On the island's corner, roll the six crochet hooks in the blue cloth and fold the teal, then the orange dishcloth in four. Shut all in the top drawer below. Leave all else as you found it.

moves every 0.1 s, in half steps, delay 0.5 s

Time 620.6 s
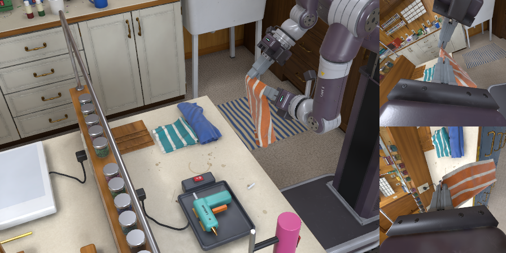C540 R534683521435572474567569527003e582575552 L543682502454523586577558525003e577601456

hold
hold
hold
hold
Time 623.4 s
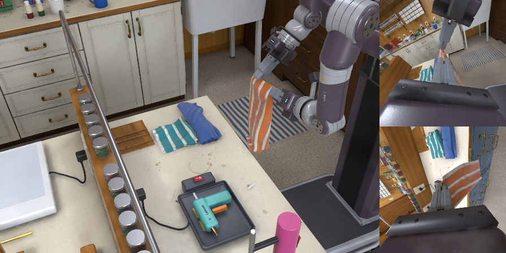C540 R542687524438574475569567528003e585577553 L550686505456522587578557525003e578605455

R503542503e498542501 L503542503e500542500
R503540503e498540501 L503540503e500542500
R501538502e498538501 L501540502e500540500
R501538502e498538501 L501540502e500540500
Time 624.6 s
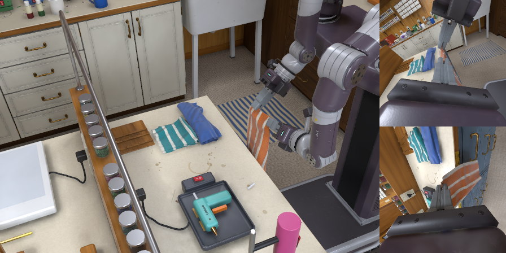C540 R542716524438574475569567528003e585606552 L550715505456522587578557525003e579634455

Re498500501 Le500500500
hold
hold
hold
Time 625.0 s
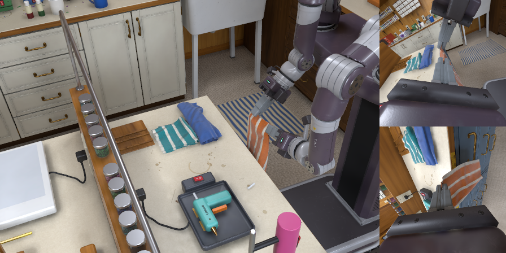C540 R542722524438574475569567528003e585612553 L550721505456522587578557525003e579640455

hold
L500498503
R492500499 L492500499497498500500
R481502495 L482502494496498501500
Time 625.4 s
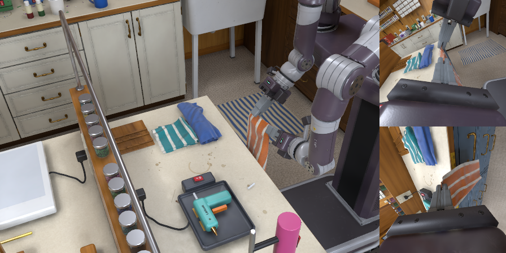C540 R542721524438574475569567528003e585612553 L550721505456522587578557525003e579640455

R477504493 L478504492496500501500
R478502492498500501500 L477504493496500501500
R479502493 L478502492496498501500
R479502493500500503500 L478502492496498501500
R479500493 L478502492494498502500
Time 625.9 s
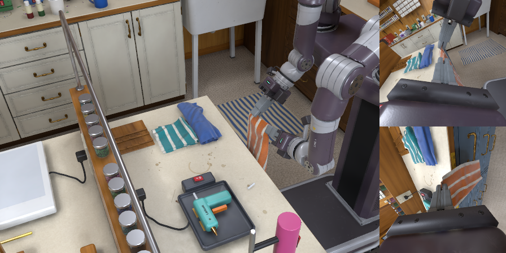C540 R540722523438574475569567528003e584612553 L549721504455523586578558525003e578639456

R481502492 L479502493
R481502492498500501500 L479502493497498503500
R479500493 L479502493495498504500
R479498493500500503500 L479500493
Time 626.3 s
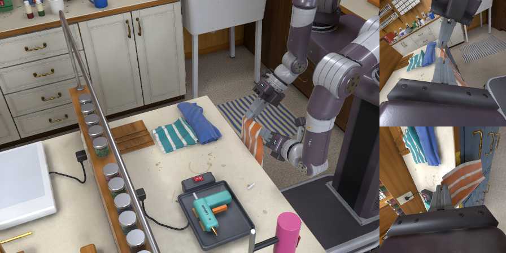C540 R536723522437574475569567527003e582614552 L544722502455525586577559524003e577639456

R479500493500500503500 L479500493496498501500
R479500493 L481500492496496501500
R479500493498500501500 L480500491497496503500
R479500493497500503500 L479502493497498503500
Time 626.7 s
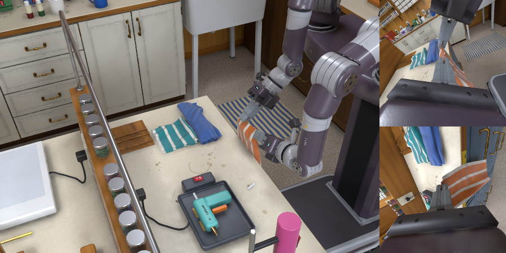C540 R531723519437573475568568527003e579615551 L539722500454527584576561523003e576639457

R479500493 L479500493495498504500
R481500495500500503500 L479500493495498504500
R479500493 L481500492497498503500
R482500494500500503500 L481500492497498503500
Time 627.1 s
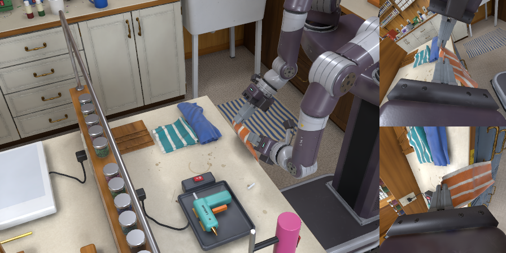C540 R526724517435572474567569527003e576617551 L534723498452529583575562522003e575640458

R481498492 L479500493497498503500
R481500495498500501500 L479500493497498503500
R481498495498500501500 L481500492497496503500
R482498494 L482500494497496503500
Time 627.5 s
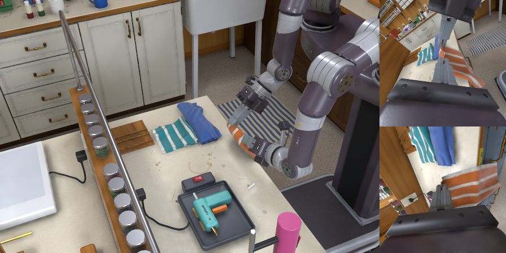C540 R521724515434571474565571526003e573619550 L529723496450530581573565521003e574640459

R482498494500500503500 L482498494495498504500
R479498493 L482498494
R481500495500500503500 L482498494497498503500
R482498494 L481498492
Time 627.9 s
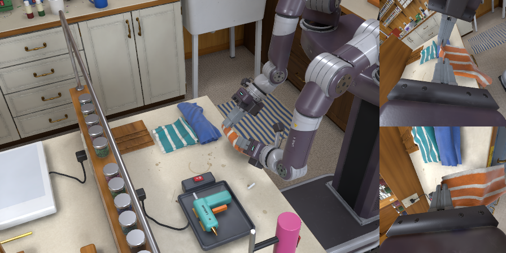C540 R517724514433570473565572526003e572620550 L525723495449530580572566521003e574641459

R483498495497500503500 L482500494497498503500
R482498494 L483500495497498503500
R483498495500500503500 L482498494497498503500
R483498495 L482498494497498503500
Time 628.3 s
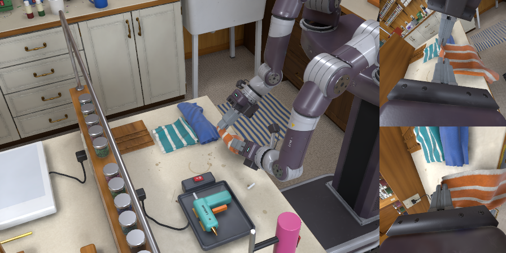C540 R512724512432569473564573526003e569622549 L520724493447531579570568521003e573642460

R482498494498500501500 L482498494497498503500
R483498495498500501500 L483498495497498503500
R483498495500500503500 L485498494
R485498494500500503500 L485498494497498503500
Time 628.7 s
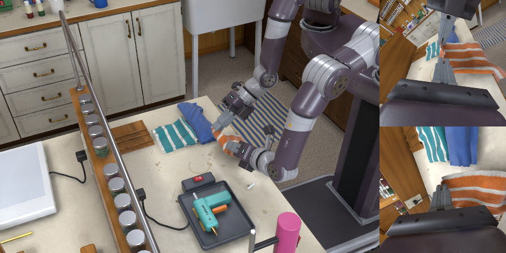C540 R508724510431567472562574525003e567624548 L516724491445532577569570520003e572643460

R485498494 L484498493497496503500
R483496495497500503500 L485498494
R485498497 L483498495497498503500
R486498496500500503500 L483498495
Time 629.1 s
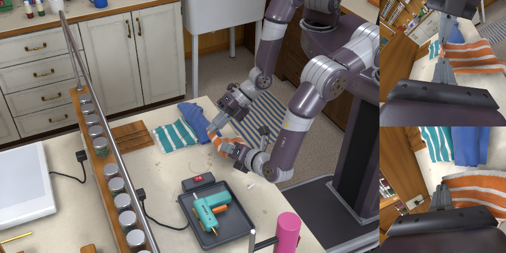C540 R504725509431567472562575525003e566625548 L512724490444532576568571520003e572643460

R486496496500500503500 L486498496498498501500
R485496494 L488498494498498501500
R486498496500500503500 L486498496
R488498497 L486498496498498501500
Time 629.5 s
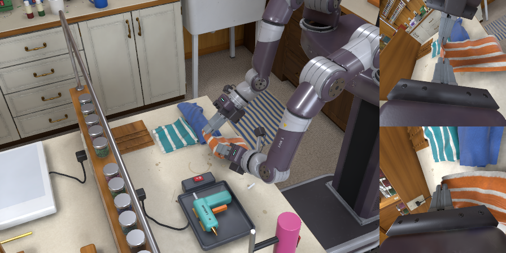C540 R500724507430565471560576524003e564627548 L508724488442533575566572520003e571645461

R485496497498500501500 L486498496497498500500
R486496496498500501500 L486496496497498500500
R488498497500500503500 L486496496
R488498497 L488498494498498501500
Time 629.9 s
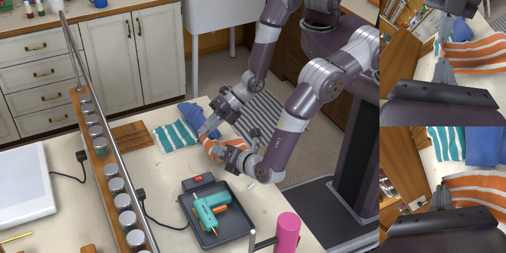C540 R497724506429564471559577524003e562627547 L505724487441533574565573519003e571645461

R488496497498500501500 L489498496
R494498499498500501500 L494498499498498501500
hold
R501498502
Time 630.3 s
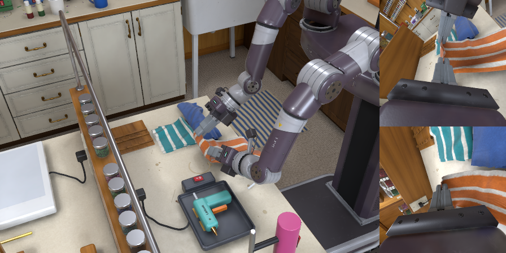C540 R494724504428563471559577524003e561629547 L502724485440534573565573519003e570646461

hold
hold
hold
R492498499 L492498496
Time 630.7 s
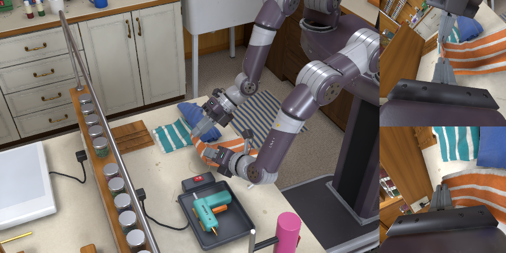C540 R491724503427562471558578523003e560630547 L499723484439534572564574519003e570647462

R483498495 L482498494
R479498493 L481498492498500501500
R482498494 L484498493
R486496496 L487498493498500501500
R490496498 L492498496
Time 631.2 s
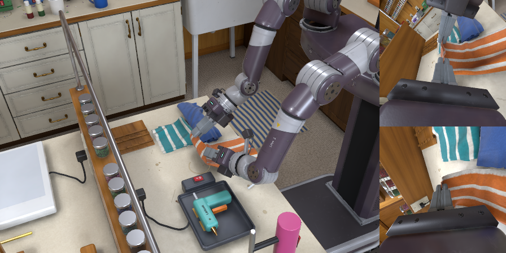C540 R491724503427562470558578523003e559630547 L499723484439534571564574519003e570648462

R492496499500502503500 L495496497
R494498499e498508501 L496498498498500501500
R498498501e500508503 L497498497
R500498503e498504501
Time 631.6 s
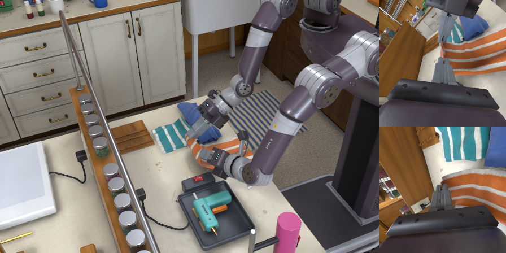C540 R487724501427562470558578523003e557632546 L495723482439534572564574519003e569651462

R503496503e500500500 L504496499
R507498502500500500500 L508498501
R511498504 L512498503
R512498506 L514498504502500499500
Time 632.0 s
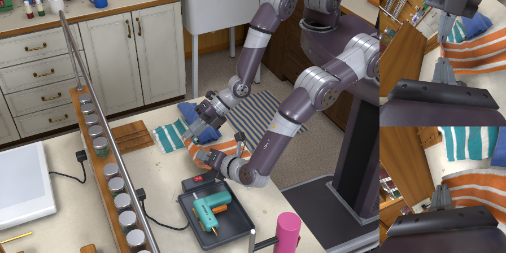C540 R485724501427561471557579523003e557633546 L493724482439535572564575518003e569652462

R516498507500500497500 L517496505
R518498509 L518496506502502499500
R518496509 L522496508500502497500
R520496509502500499500 L522496508500502497500
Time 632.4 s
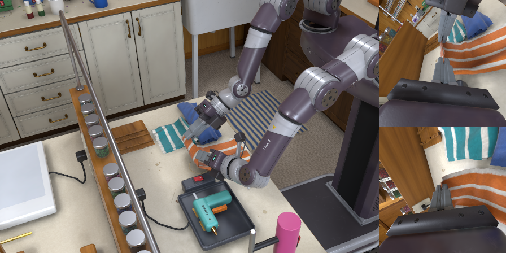C540 R486724500427562471557579523003e558632546 L494723481439534571564575518003e569651461

R520496509 L522496508503502497500
R520496509 L522496508503502497500
R520496509502502499500 L522496508500502497500
R520496509 L521496507500502497500
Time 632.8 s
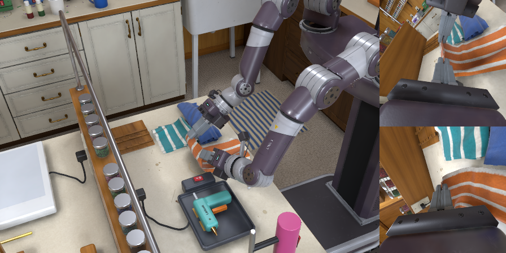C540 R488724501428562471558578523003e559631546 L497723482440534572564574519003e570650461

R519498508500500497500 L519498508502502496500
R519500508500500497500 L519500508502502496500
R518502509 L519500508502502496500
R518500509502500499500 L519500508502502496500
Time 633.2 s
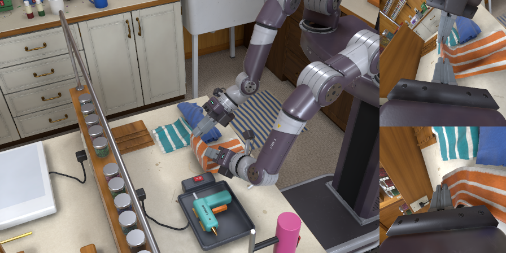C540 R493723503428563471559577524003e561628547 L501723484441534574566573519003e570646461

R518500509 L519500508501502494500
R519502508500500497500 L519500508
R519504508 L520502509502502496500
R518504509500500497500 L520504509502502496500
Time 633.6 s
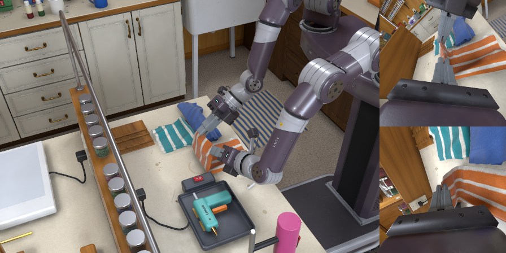C540 R497724505429565472560576524003e563627547 L505723485443535575568571519003e571645460

R518504509 L519504508501502494500
R519504508502500499500 L518502506
R519504508502500499500 L519504508502502496500
R518504509500500497500 L519504508502502496500
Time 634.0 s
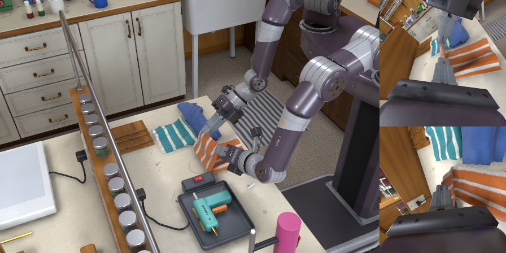C540 R501724506430566472561575525003e564626547 L509723487445536576571568519003e571643460

R518504509500502497500 L519504508501502494500
R518506509 L518504509501502494500
R518506509502500499500 L518506509499502496500
R518506509 L519506508499500496500
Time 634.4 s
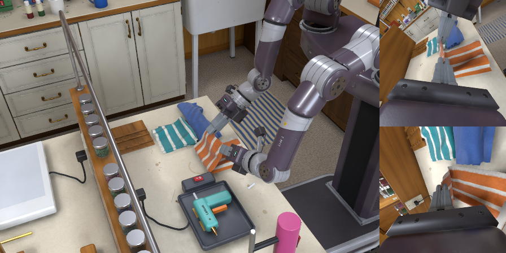C540 R505725507431567472562574525003e566625547 L513725488447537577573566519003e572643460

R519506508 L519506508501500494500
R519508508500500497500 L519506508501502494500
R516508507 L518508506499502496500
R516510507 L516508507499502496500
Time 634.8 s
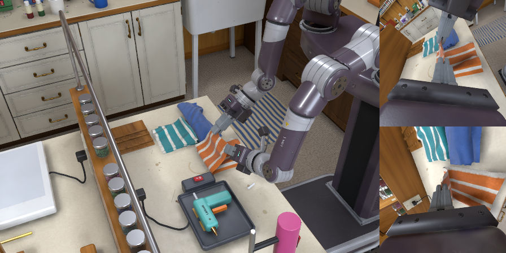C540 R508727509432568473563573525003e567625547 L516726490450538578576563518003e572642460

R518510509502500499500 L518508509501502494500
R518510509 L519510508501502494500
R519510508e508508504 L519510508501502494500e500504497
R518512506500500497500 L516508507499502496500
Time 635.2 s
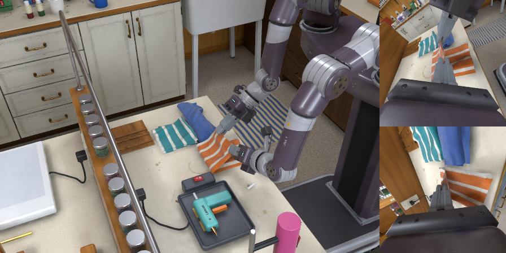C540 R511728510433569473564572526003e568625547 L520728491451540578578560518003e572642460

R509506505 L511504504
L504500502
hold
R501498502
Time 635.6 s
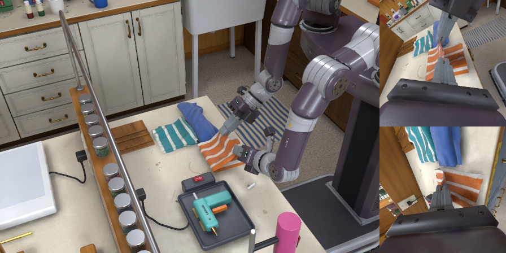C540 R515731512434570474565571526003e570627547 L524730492454541579581557517003e572643459

hold
hold
R507502505 L507502505499500498500
R511506507 L511506507
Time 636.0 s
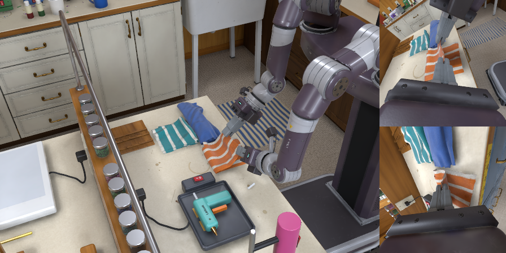C540 R517733512435571474566571526003e570627547 L525732493455542579581556516003e572643459

R513508507500500503500 L513506507499500498500
R513508507 L513506507499502498500
R513508507 L513506507497502497500
R512508508 L512506508
R511506507498500501500 L511504507499502498500
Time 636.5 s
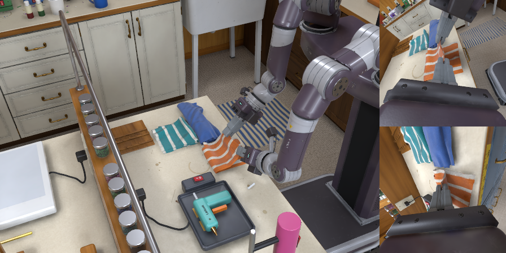C540 R518733513434571474566571526003e571628547 L526732493456543579582555516003e572643459

R509506505 L509504505499502498500
R509506505 L509506505
R509506505 L509506505499500498500
R508506507498500501500 L509504505
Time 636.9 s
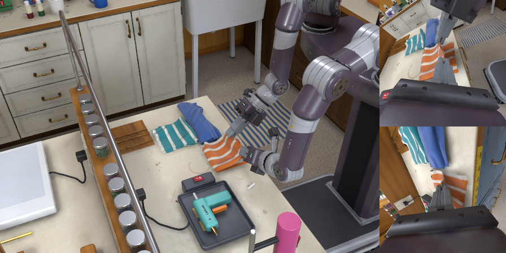C540 R520735514434570473565572526003e572629547 L529734495457544579583554515003e573643460

R507504505 L507502505499502498500
R507504505500500503500 L507502505
R507504505 L507504505499502498500
R507502505 L508504504
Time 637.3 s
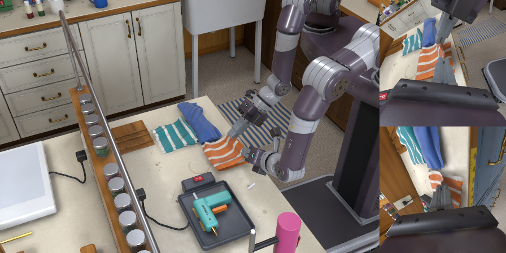C540 R522737515433569473564572526003e572631546 L531736495458545579584553514003e573644460

R505502503 L505502503499500498500
R504502502
hold
hold
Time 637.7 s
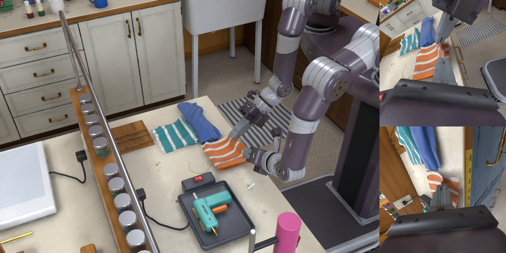C540 R523738515432568473563573526003e573632546 L532737496459546579584552513003e572644460

hold
R501498502500500500510 L501498502500500500504
R500498503500500500504
R500496503 L501498502500500500506
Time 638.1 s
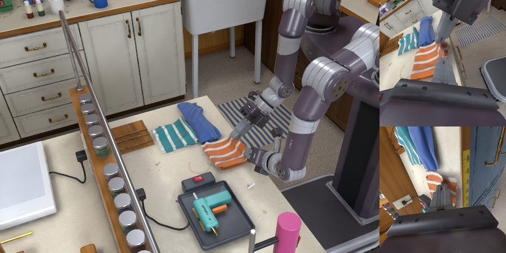C540 R524739516432568473563573526003e573633546 L532737496460547578585552513003e572644460

R501496502498500501505
hold
R500498500500500500500
R500498500500500500504 L501498502500500500504
R501496502
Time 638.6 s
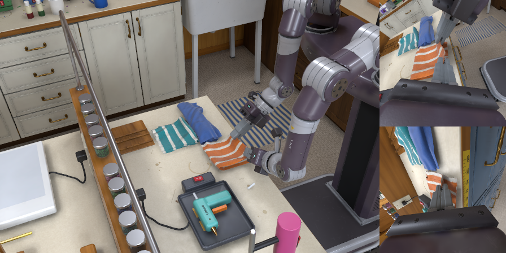C540 R524739516432568473563573526004e573633546 L532737496460547579585552513008e572644460

R503496503500500500504 L501496502500500500504
R501496502
R501496502 L501496502
R501496502 L503496500
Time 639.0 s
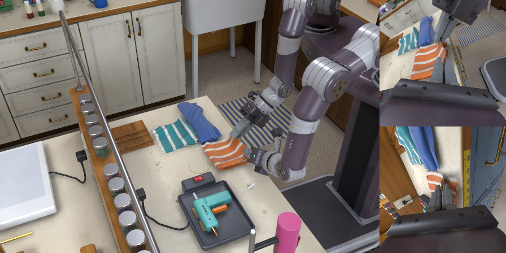C540 R524739515432568473563573525011e573633546 L532737496460547579585552513012e572644460

R503496503 L504496499
R505494503 L506496498
R508494504 L507496497
R509496505 L509494495
